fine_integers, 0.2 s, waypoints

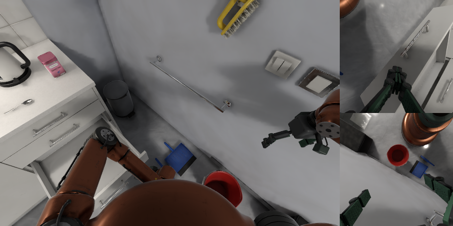R 372 -450 518, 0 1 -100, -1 100 1, 138. L 348 196 84, 11 69 -71, 12 70 70, 0. Camera 143 -2 1119, 54 -1 -84, -2 -100 0
37229,-44998,51786,97,-31399,-91,13800,34823,19563,8375,2432,28425,11657,0

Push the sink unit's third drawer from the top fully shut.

37229,-44973,51786,99,-31398,-86,13797,34578,19819,8142,2548,28356,11719,0
